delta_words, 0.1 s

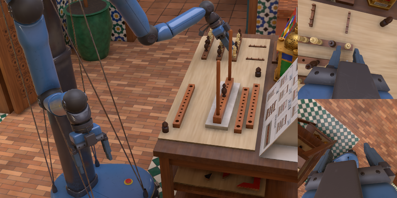R -257 922 1027, 16 96 -25, -84 0 -54, 94. L 322 957 1854, 51 85 -16, -30 0 -96, 38. Base. Camera 1890, -5 55 83, 100 8 0

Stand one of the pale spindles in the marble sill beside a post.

R right 0 L right 10 down 17 near 4 B500500500
